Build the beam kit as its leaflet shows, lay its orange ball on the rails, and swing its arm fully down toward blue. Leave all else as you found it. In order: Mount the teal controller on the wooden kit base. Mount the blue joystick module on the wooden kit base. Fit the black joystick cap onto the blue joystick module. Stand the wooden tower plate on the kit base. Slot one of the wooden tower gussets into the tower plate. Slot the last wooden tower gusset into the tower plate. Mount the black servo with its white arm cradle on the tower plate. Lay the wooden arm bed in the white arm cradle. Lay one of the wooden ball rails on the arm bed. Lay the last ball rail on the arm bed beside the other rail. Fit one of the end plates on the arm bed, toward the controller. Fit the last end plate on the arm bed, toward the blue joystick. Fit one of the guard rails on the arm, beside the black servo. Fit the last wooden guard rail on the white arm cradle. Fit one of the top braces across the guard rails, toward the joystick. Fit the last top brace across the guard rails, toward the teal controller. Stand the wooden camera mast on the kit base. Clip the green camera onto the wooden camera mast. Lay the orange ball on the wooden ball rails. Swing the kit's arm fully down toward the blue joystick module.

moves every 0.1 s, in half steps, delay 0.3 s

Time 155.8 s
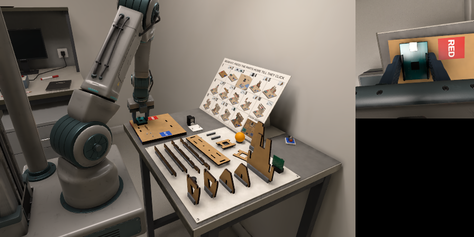C525 R453621501487595530591499541047e471500427

R500504498
R500500498
hold
hold
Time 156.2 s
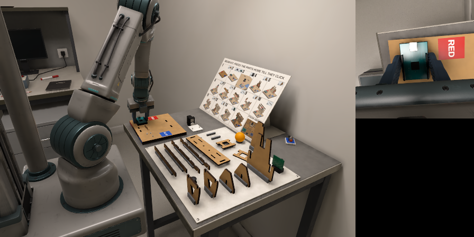C525 R453621501487595530591499541047e471500427

R500500498498500500510
R500500498498500500509
hold
hold
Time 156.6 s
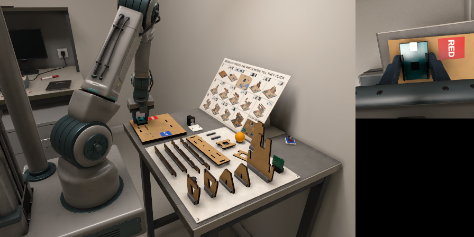C525 R453621501487595530591499541052e471499427

R500494500
R500480500
R502460499
R509438498502504500500
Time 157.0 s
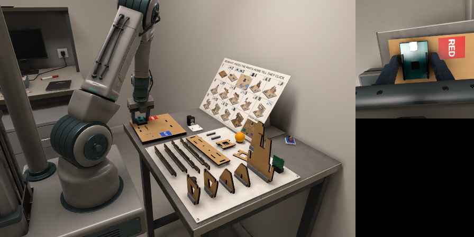C525 R453621501487595529591500541056e471499426

R523424491502508500500
R550426479502512500500
R580444466502514500500
R603470457502514500500
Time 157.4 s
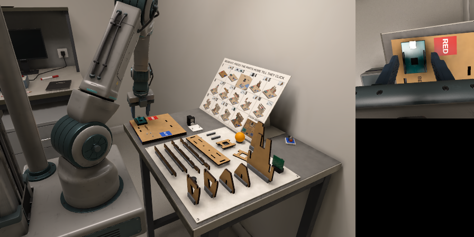C525 R455610500488595530592499539056e471494419

R610490452500514500500
R610498452500514500500
R612500453502514500500
R612500451502512499500e543506451
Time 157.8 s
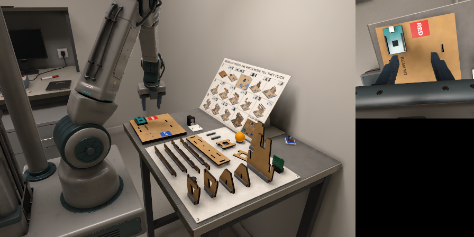C525 R473602492491594532595499530056e475490406

R612500451502514499500
R612500451502514500500
R612500453502514500500
R612500451502514500500
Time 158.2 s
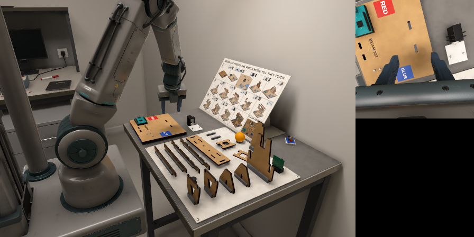C525 R496602482495594534598498521056e483491396

R612500451500514498500
R612500451500514498500
R612502453502514500500
R614502455502514500500
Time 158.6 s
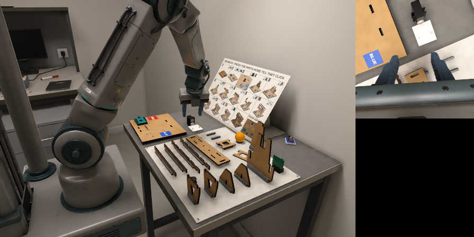C525 R518602472498593536599498511056e490494388

R615502458502514500500
R614502461502514500500
R616504464502514500500
R619504467502514499500
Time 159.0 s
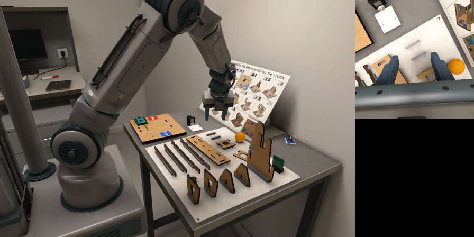C525 R541602463501593537600499502056e498499382

R620506473502514499500
R619508477502514499500
R620510481502514500500
R621510484502514500500
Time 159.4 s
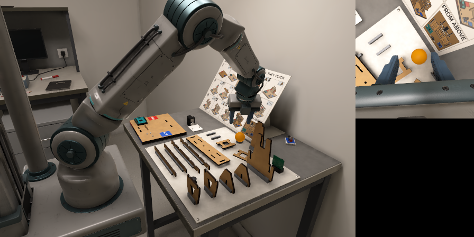C525 R565603457504592538600499492056e508508379

R620510488500514500500
R614510488500514498500
R605512492502512499500
R592518495502512499500
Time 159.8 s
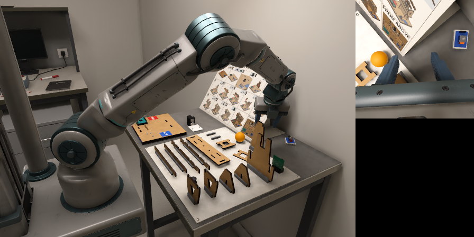C525 R589605453507592538598500483056e518521381

R576526502502510500500
R553534511500508500500
R534538514500506498500
R517534514500504498500
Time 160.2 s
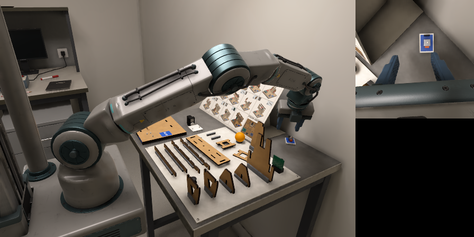C525 R608608452510592539597500475056e526538388

R508526510500504498500
hold
hold
hold
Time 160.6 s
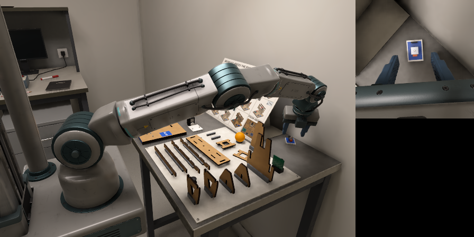C525 R612615454511592539596500472056e528546392

hold
R503514505500500500491
R504526511
R505538515
R504538517
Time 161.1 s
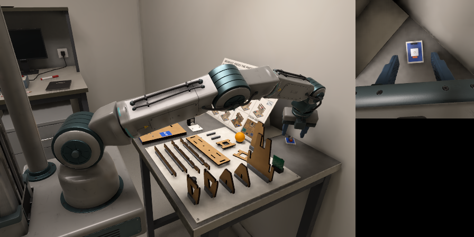C525 R612615455512592539596500471056e528547393

R503532513
R504522511
R503510505
hold
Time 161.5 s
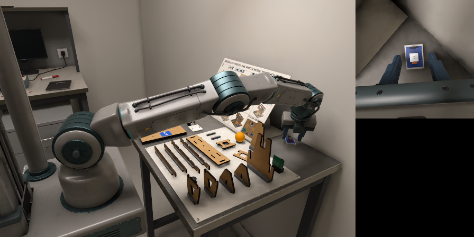C525 R613623458512592539596500472047e529554396

hold
hold
R500500500502500500460
R500500500502500500460
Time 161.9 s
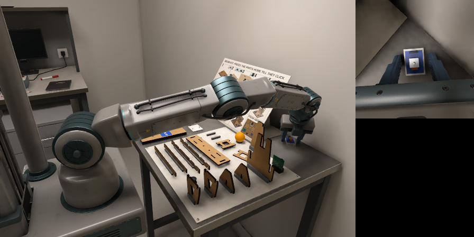C525 R614625459512592539596500472047e529555397

R499500498500500500466
hold
hold
R500500500
R499492498
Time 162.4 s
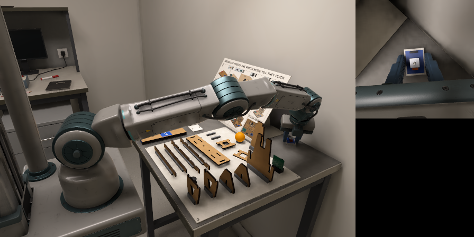C525 R613625458512591539596500472034e529555397

R498476491500498500500
R494452480500496500500
R490430471500492500500
R486412464500490500500
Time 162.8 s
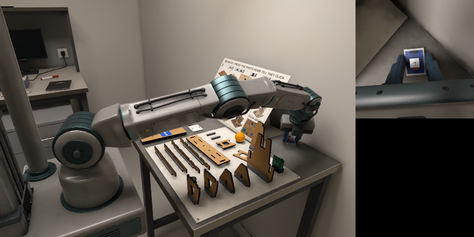C525 R613623458512591539596500472034e529553396

R484398457500488500500
R476392455502486500500
R461394456502486500500
R439406461500486502500e463412440
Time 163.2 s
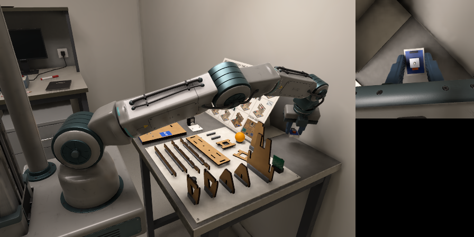C525 R611607451510591539598499478034e527541389

R417422468500486502500
R396446477500486502500
R382470486500486500500
R376488495500486500500
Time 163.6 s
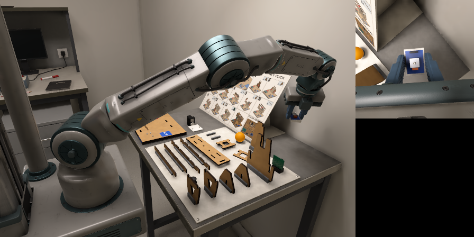C525 R600588443506591541599499487034e520523378

R374500501500484502500
R375506505500484502500
R376512512500486502500
R377514516500486500500
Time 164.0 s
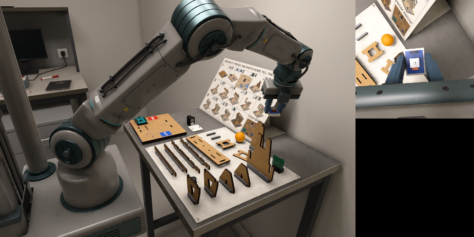C525 R576584441502591541600499497034e506506369

R378520518500486502500
R379524523501486502500
R382526527501486502500
R384530530500486500500
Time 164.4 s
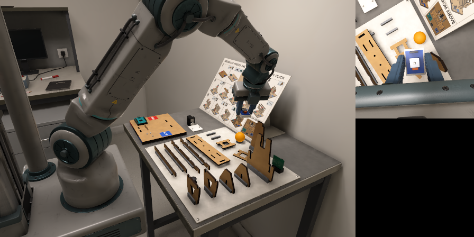C525 R551587444498591540600499507034e494496366

R385532532500486500500
R385534534500486500500
R387534535500486500500
R387534535500486500500
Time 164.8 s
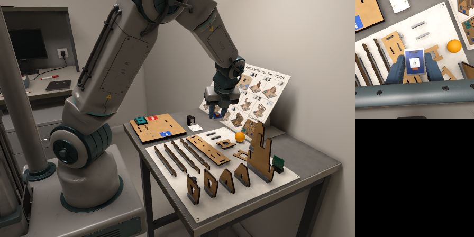C525 R528593450494591540599499516034e486491368

R385534534500486502500
R387534535500486500500
R387536535500486500500
R389534533500486500500
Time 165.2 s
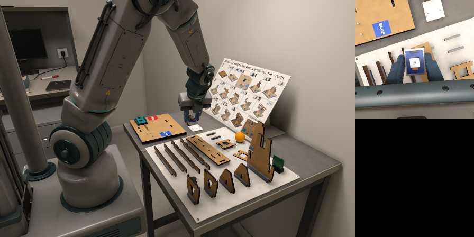C525 R505600457490591540597499526034e483488374

R396532531501488502500
R407528527502488500500
R418526524500490500500
R434524519500492500500
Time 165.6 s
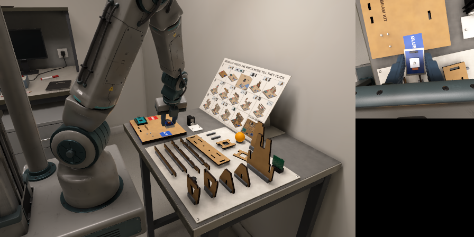C525 R483607464487591539594499534034e481488384

R449526515500494500500
R469528509
R487526503500498500500
R498520501
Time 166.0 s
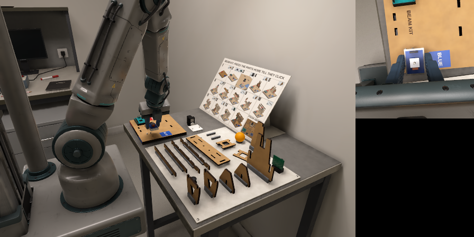C525 R469613468484591538592499540034e480489393

hold
hold
hold
hold
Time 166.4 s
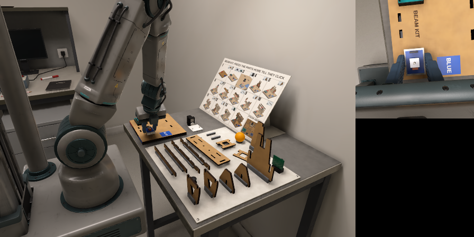C525 R467617469484591538591499541034e481490398

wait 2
R500504498
R502508499
R502510500
R500510500
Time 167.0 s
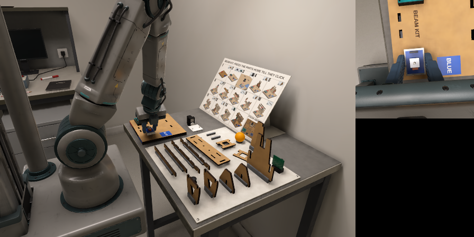C525 R467617469484591538591499541034e481490398

R498510500
R500510500
R500510500
R500512500498500501500
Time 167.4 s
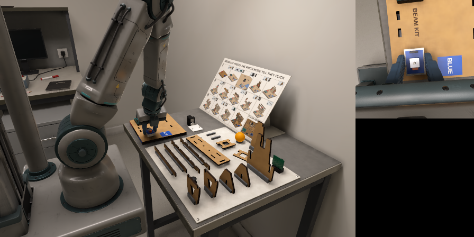C525 R467619469484591538591499541034e482491399

R500512500
R500512500
R500516502
R500518502
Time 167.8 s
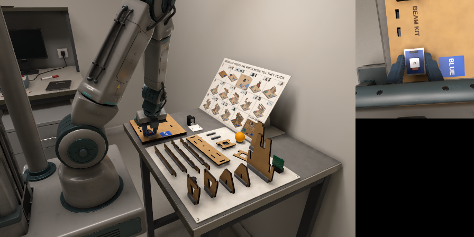C525 R467621469483591537591500541034e483492401

R500518502500500500500
hold
R500514502
R500510500
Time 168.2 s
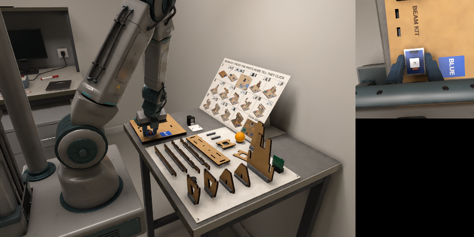C525 R467621469484591538591500541034e484493401

R500504500
R500500500
R500498500
hold
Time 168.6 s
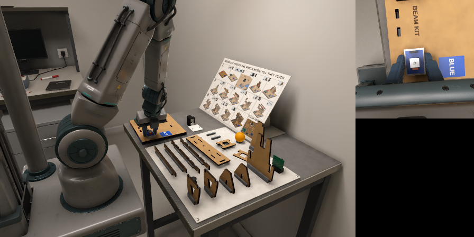C525 R467621469484591538591500541034e484493401

hold
R500498500500500500510
R500498500500500500509
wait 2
R500494498
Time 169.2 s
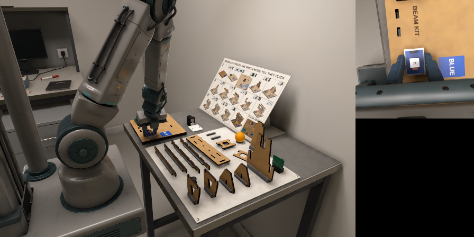C525 R467621469484591538591500541044e483493400

R500480498
R503466495498500500500
R510454486497500497500
R520458466495498497500
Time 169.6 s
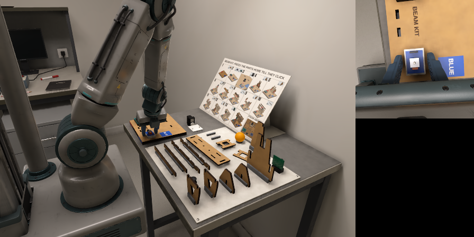C525 R467619469484591538591500541043e483492399

R538478435491496496500
R552498410487494493500
R559506401485494492500
R557506398485494492500
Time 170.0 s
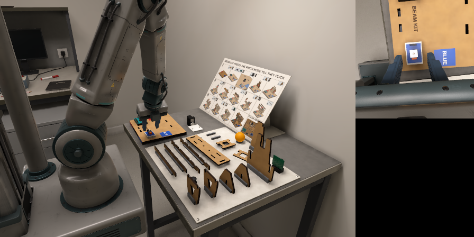C525 R470612464485592535591499541043e478488392

R559506399485494492500
R559506399485494492500
R559506399485494492500
R559506399485494492500
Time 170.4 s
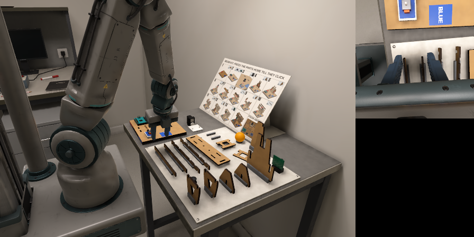C525 R483613442489596524589498546043e475485378

R559506399486494490500
R556506402486496490500
R555506408485496492500
R551504417485496494500
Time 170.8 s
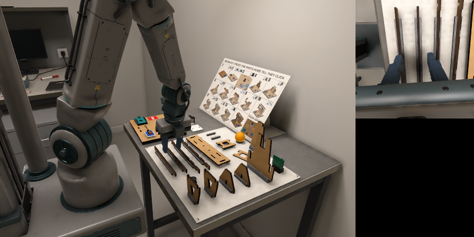C525 R495614422493599515587498549043e471483371

R546502429487496495500
R538504437489496493500
R531506448493496494500
R523510462495498497500
